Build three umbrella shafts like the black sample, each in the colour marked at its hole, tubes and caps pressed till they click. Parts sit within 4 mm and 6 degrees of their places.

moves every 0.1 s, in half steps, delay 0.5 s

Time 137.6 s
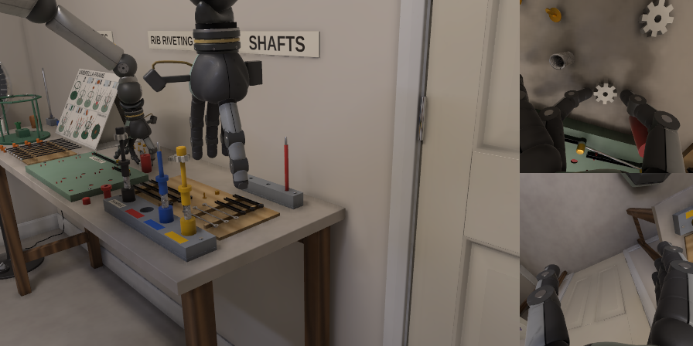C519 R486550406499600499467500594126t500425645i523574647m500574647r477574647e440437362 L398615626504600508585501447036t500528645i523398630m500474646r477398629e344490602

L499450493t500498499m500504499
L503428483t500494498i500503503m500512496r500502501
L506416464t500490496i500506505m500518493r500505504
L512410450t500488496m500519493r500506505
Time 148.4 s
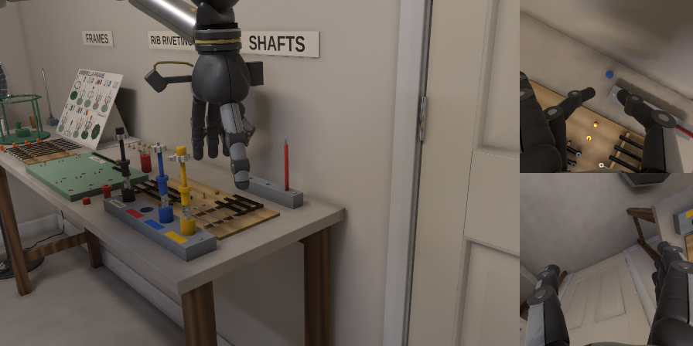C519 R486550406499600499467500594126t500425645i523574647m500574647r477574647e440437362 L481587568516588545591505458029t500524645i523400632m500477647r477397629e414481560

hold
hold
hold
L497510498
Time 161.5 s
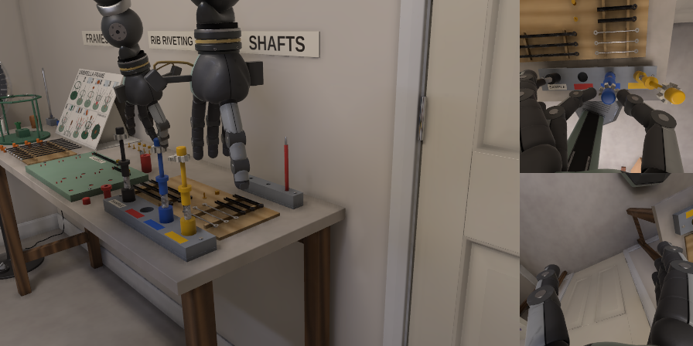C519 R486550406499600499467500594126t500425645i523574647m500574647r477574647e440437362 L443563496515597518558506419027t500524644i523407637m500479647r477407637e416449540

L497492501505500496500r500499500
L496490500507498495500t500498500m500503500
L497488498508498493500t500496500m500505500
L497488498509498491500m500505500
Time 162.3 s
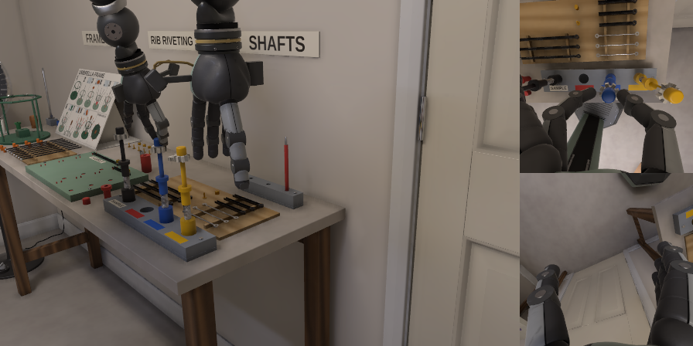C519 R486550406499600499467500594126t500425645i523574647m500574647r477574647e440437362 L443562496518596523559508420024t500522644i523398629m500480647r477398630e416447536

Lt500496501m500505500
L497500501t500496500m500505500
L497502501t500495500m500505500
L497504501t500494500m500505500
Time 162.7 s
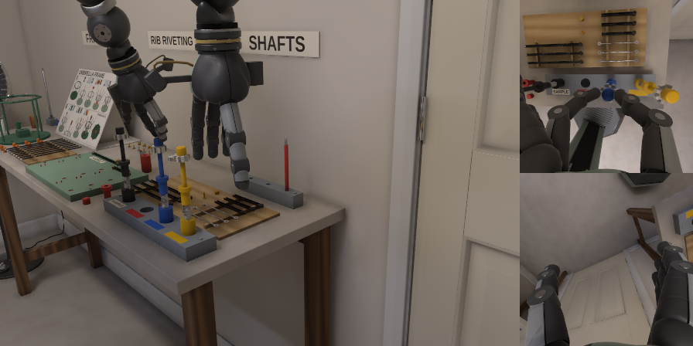C519 R486550406499600499467500594126t500425645i523574647m500574647r477574647e440437362 L443560495522593529560510421015t500519644i523398629m500485647r477399631e417446531

L497504501m500505500
L497504501t500495500m500501500
L497508501t500498499m500504498
L496512503t500495498i500501501m500511495r500500499
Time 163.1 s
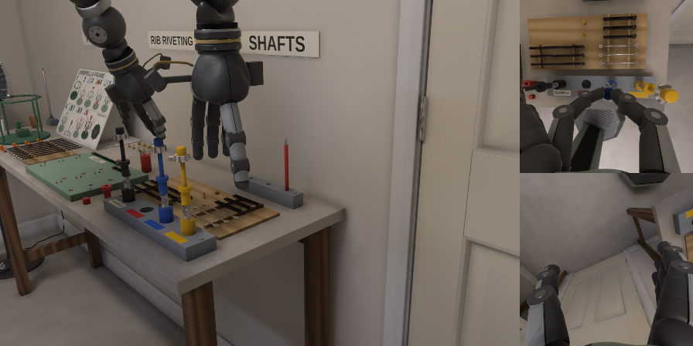C519 R486550406499600499467500594126t500425645i523574647m500574647r477574647e440437362 L442560495524592532561511422004t500514645i523398629m500491647r477399631e417446528

L496516503t500492496i500503503m500519491r500503502
L496518503t500489495i500506505m500523489r500506505
L496520503i500506505r500506505
L496524503i500506505r500505503
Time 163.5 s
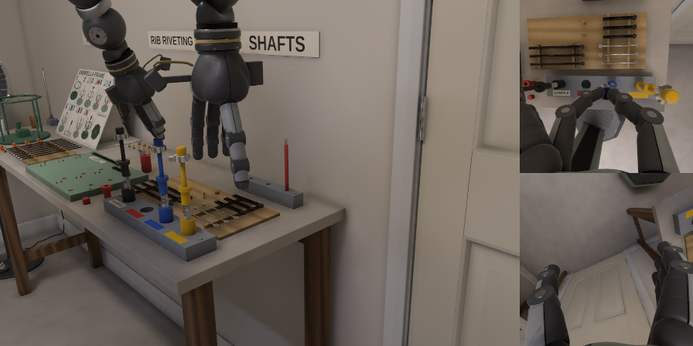C519 R486550406499600499467500594126t500425645i523574647m500574647r477574647e440437362 L443560495524592532561511422002t500510645i523398629m500489648r477399631e417446527

L495528502i500506505r500504502
L495528504i500507505r500503502
L495528504i500507504r500506504
Lt500491496i500507504r500507504
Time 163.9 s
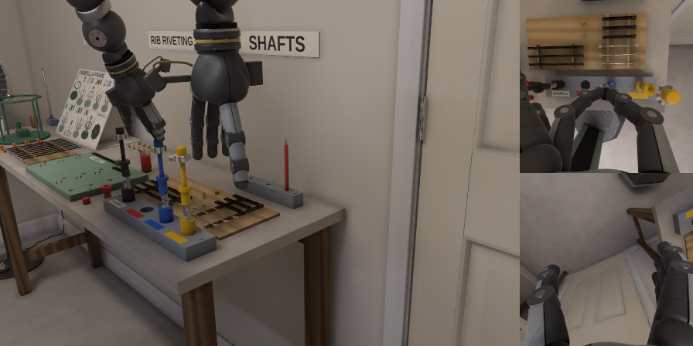C519 R486550406499600499467500594126t500425645i523574647m500574647r477574647e440437362 L443561495524592532561511422001t500509644i523402633m500489648r477406637e418447527

Li500507504r500504503
Li500507504r500502501
L495518504i500507504r500501501
L495500504i500506503r500499499
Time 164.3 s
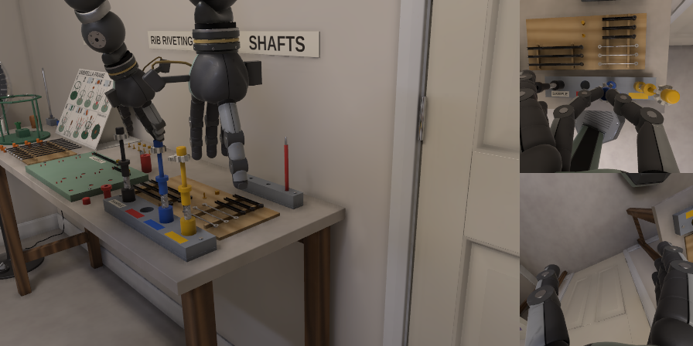C519 R486550405499600499467500594126t500425645i523574647m500574647r477574647e440437362 L443561495525591532561511422001t500508644i523409638m500489648r477410639e418447526

L494480510t500493497i500502501m500521490r500497498e489476512
L488462521497502501500t500503499i500492495m500506495r500493495e475452516
L479456541497504501500t500515501i500484490m500488499r500490493e464442535
L470466570496504503500t500521501i500482489m500476501r500489492e460458567
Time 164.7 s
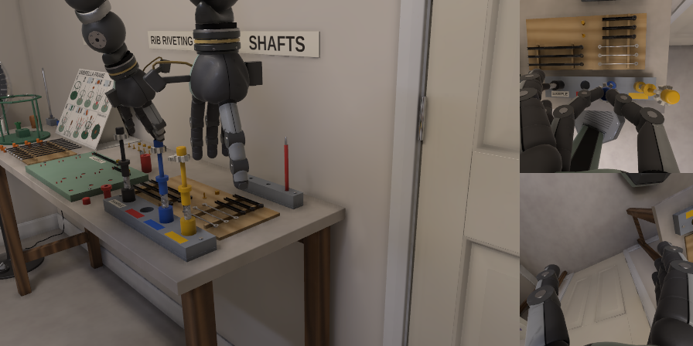C519 R486550406499600499467500594126t500425645i523574647m500574647r477574647e440437362 L443561495524591532561511422001t500508643i523418643m500489648r477416643e418447527

L465480595495504504500i500484489r500488491e459486606
L465494604495504504500r500491493e458504616
L466502607497506505500t500506500
L464506601497506505500i500498498r500498498
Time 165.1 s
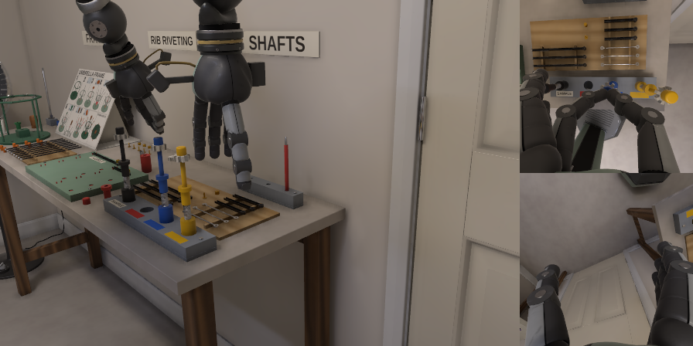C519 R486551406499600499466500594126t500425645i523574647m500574647r477574647e440437362 L441555499524592531560511421001t500512644i523414641m500493645r477410639e413439531

L463508599495506504500
L463512599494506506500e419534613
L464516601496508507500i500498498r500498498e410556617
L464520601496508507500r500497497e405564605
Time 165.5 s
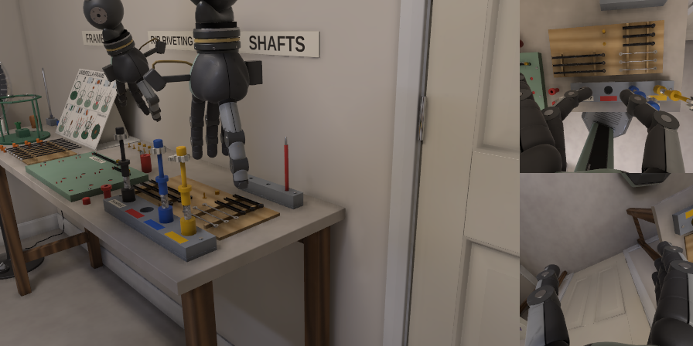C519 R486550406499600499467500594126t500425645i523574647m500574647r477574647e440437362 L434553521522594527556510418039t500529645i523398630m500472646r477398630e403437555

L466522602495506504500e394564592
L467524601495506504500e391566577
L466526598497508505500e392570563
L465528595496508507500r500496497e395570549
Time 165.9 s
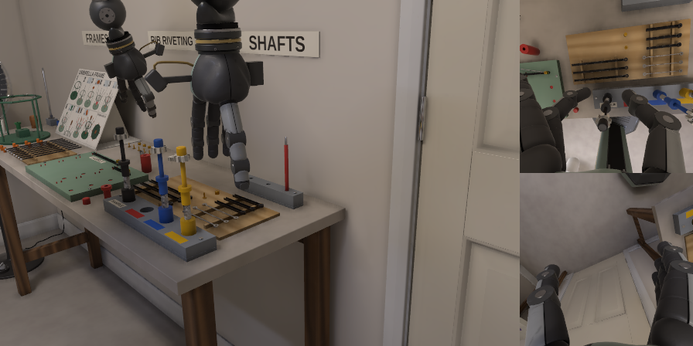C519 R486550406499600499467500594126t500425645i523574647m500574647r477574647e440437362 L428555539519596523553510415041t500531645i523399631m500471646r477400631e390440573

L467532596494506506500
L468536599496506507500r500498498e414558523
L467540596497508505500e429554513
L467544592497508505500e439546507
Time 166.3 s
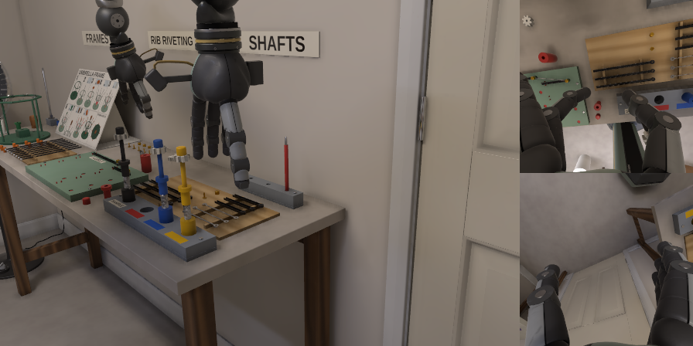C519 R486550406499600499467500594126t500425645i523574647m500574647r477574647e440437362 L420561564516597517547508412042t500531645i523399631m500471646r477400631e361458597

L469550588497506505500e454538504
L473556581497506505500e471532502
L477564574498506503500e487524502
L479574562498506503500
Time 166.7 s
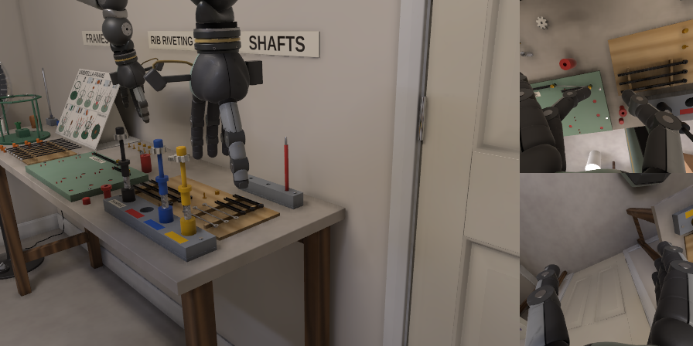C519 R486550406499600499467500594126t500425645i523574647m500574647r477574647e440437362 L414568582512598513543507410042t500531645i523399631m500471646r477397629e345468602

L484574546498504503500
L491560525499502502500
L497540510
L497516501
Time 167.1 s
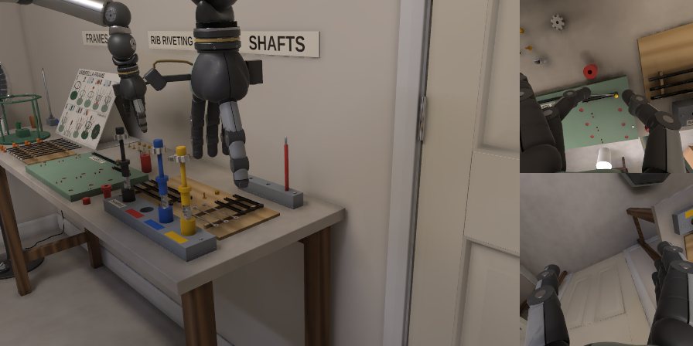C519 R486550406499600499467500594126t500425645i523574647m500574647r477574647e440437362 L407582603508599509537505407042t500531645i523399631m500471646r477397629e334479603

hold
hold
L499498497
hold
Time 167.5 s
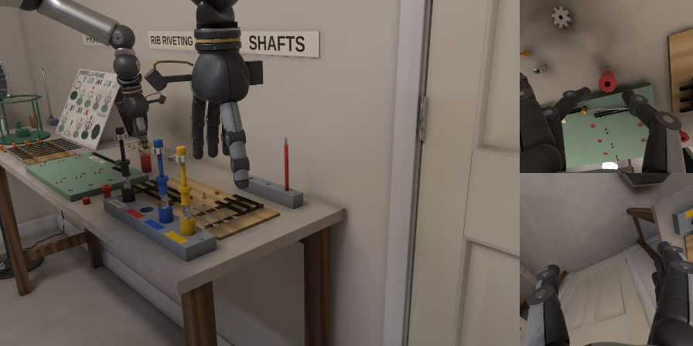C519 R486550406499600499467501594126t500425645i523574647m500574647r477574647e440437362 L404595610506600507535505407042t500531645i523399631m500471646r477397629e337481603

hold
L502498497
hold
hold
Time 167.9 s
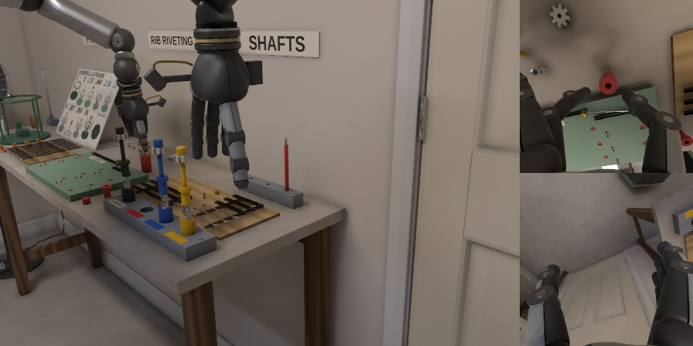C519 R486550406499600499467501594126t500425645i523574647m500574647r477574647e440437362 L404596610507599508535505407042t500531645i523399631m500471646r477397629e337482603

hold
L496512495
L496526495
L495534497
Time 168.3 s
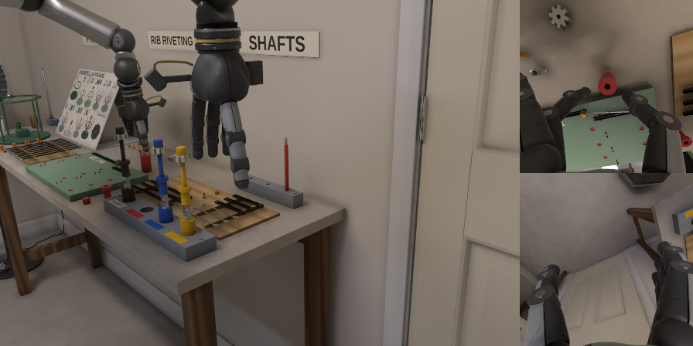C519 R486550406499600499467501594126t500425645i523574647m500574647r477574647e440437362 L405596610507599508535505407042t500531645i523399631m500471646r477397629e338482603

L498534499t500498500i500498498m500501500
L499532497t500495500m500505500
L499524497
L498512499t500495500m500505500
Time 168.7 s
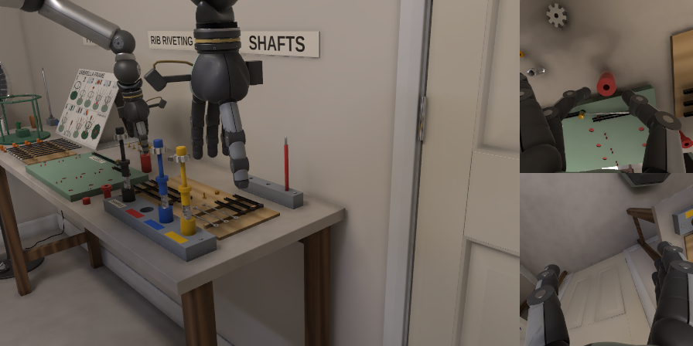C519 R486550406499600499467501594126t500425645i523574647m500574647r477574647e440437362 L404598609507599508535505407042t500531645i523399631m500471646r477397629e338482603

L498502499t500495500m500505500
Lt500495500m500505500
Lt500495500m500505500
Lt500499500m500501500
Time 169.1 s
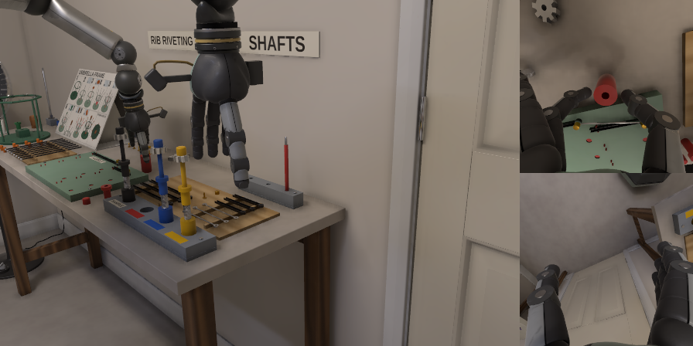C519 R486550406499600499467501594126t500425645i523574647m500574647r477574647e440437362 L404605609506600508535505407037t500528645i523400631m500473646r477397629e342485603

L498494499t500495498i500499499m500508497r500502502
L499478497500502500500t500490496i500502501m500516494r500506505
L503458490500504500500t500486495i500505504m500521492
L518440471500506500500i500506505r500506505
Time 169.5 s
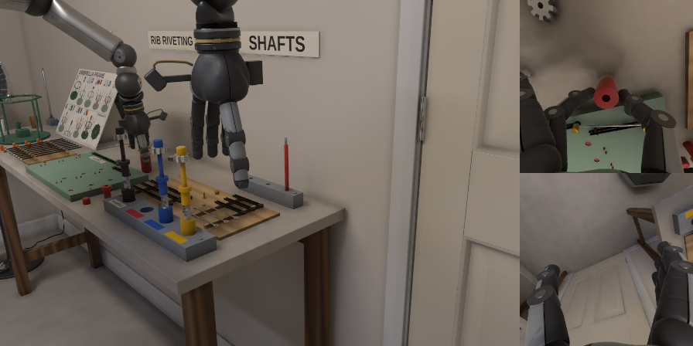C519 R486550406499600499467501594126t500425645i523574647m500574647r477574647e440437362 L404606609507599508535505407027t500523645i523400631m500478647r477397629e342485603

L532434451500508500500i500505503m500520492r500506505
L546438434500510500500i500503502r500506505
L550450423500512500500i500503502r500507505
L550462414500512500500i500506503
L549468408499514502500
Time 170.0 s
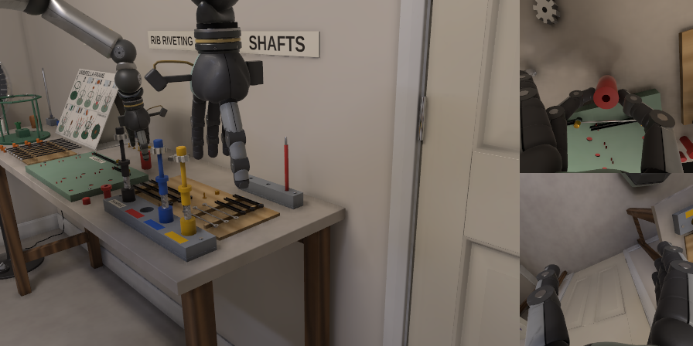C519 R486550406499600499467501594126t500425645i523574647m500574647r477574647e440437362 L405601608507599507533505406024t500522644i523406636m500480646r477402633e340483603

L545474406499514502500r500503502e576486487
L542478404500514500500i500505503r500503502e579484482
L534482402500516500500i500506503
L526486400500516500500
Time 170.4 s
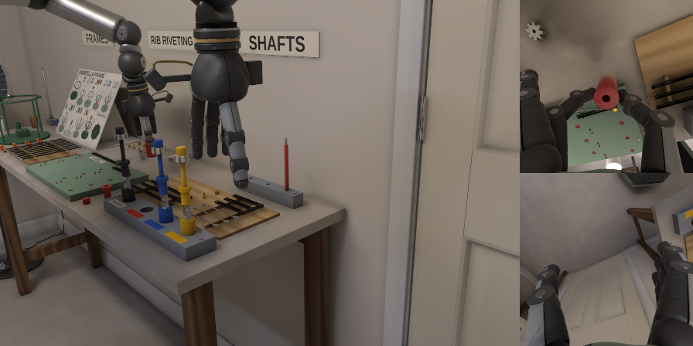C519 R486550406499600499467501594126t500425645i523574647m500574647r477574647e440437362 L414590596508599507527505404024t500522644i523410639m500480646r477408638e345481603

L522488395498516499500
L515494396498516499500
L508498395500516500500
L501502395500514500500e579500457
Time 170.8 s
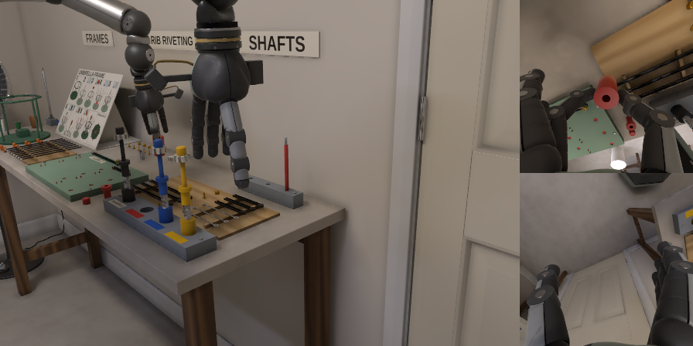C519 R486550406499600499467501594126t500425645i523574647m500574647r477574647e440437362 L424584576508599506517505402024t500522644i523416642m500480646r477412641e360477600

L496504392500514500500
L489508396500514500500
L483514399498514499500
L479520399498514499500
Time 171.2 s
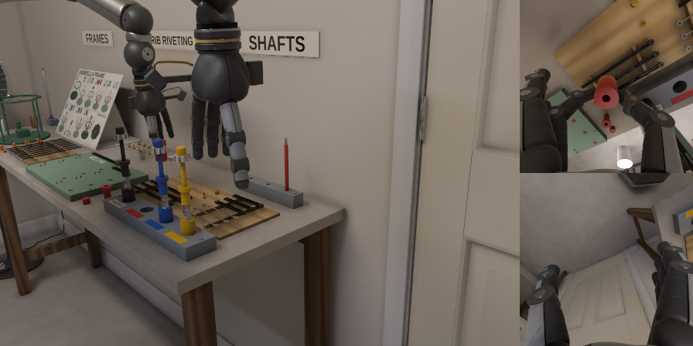C519 R486550406499600499467500594126t500425645i523574647m500574647r477574647e440437362 L430582551509599505504504400024t500522644i523421645m500480646r477414642e378477593

L476530407500510500500
L477540414500510500500
L484544443
L489540471498504499500
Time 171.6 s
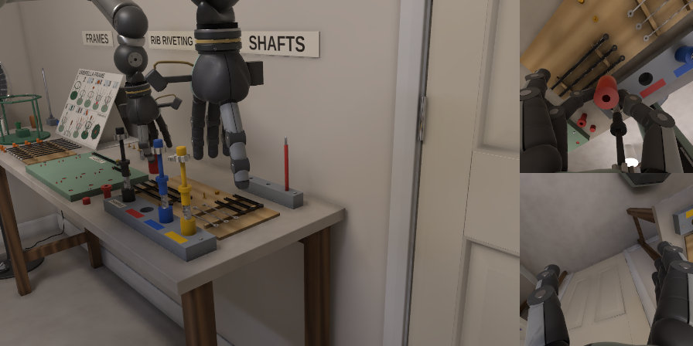C519 R486550406499600499467500594126t500425645i523574647m500574647r477574647e440437362 L429584528509599504493505400024t500522644i523421645m500480646r477414642e395479582

L493522492
L496506500500502500500
hold
hold
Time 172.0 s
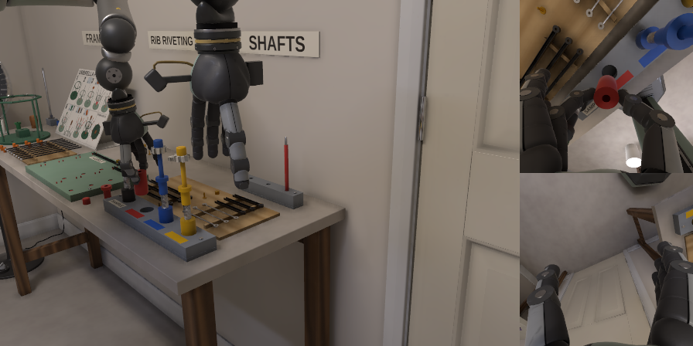C519 R486550406499600499467500594126t500425645i523574647m500574647r477574647e440437362 L425591508510599503485505401024t500522644i523421645m500480646r477414642e407487569

hold
hold
L496498503
L495498504
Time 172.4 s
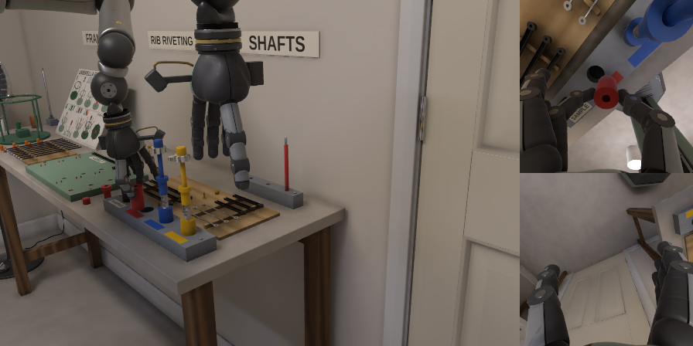C519 R486550406499600499467500594126t500425645i523574647m500574647r477574647e440437362 L424595506510599503483505402024t500522644i523421645m500480646r477414642e407489568

hold
hold
hold
L506498510
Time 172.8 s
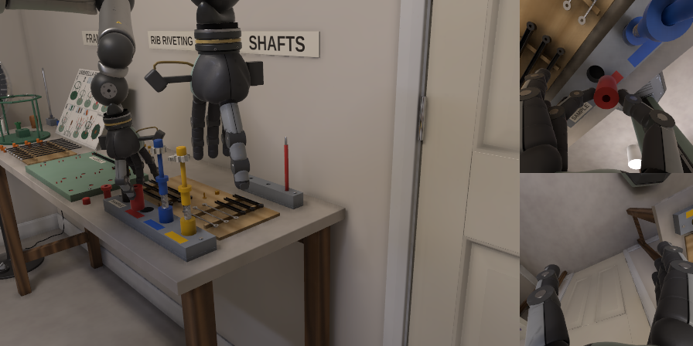C519 R486550406499600499467500594126t500425645i523574647m500574647r477574647e440437362 L424595506510599503483505402024t500522644i523421645m500480646r477414642e407489568

L513500518
L517500523
L515504522
L510510515e496496507
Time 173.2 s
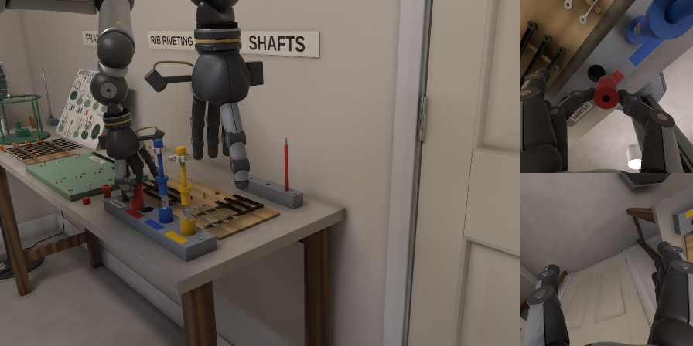C519 R486550406499600499467500594126t500425645i523574647m500574647r477574647e440437362 L424595506510599503483505402024t500522644i523421645m500480646r477414642e407489568

L502518508
L499524502
L497528501t500490497i500501500m500515495
L497526501t500497499m500505499
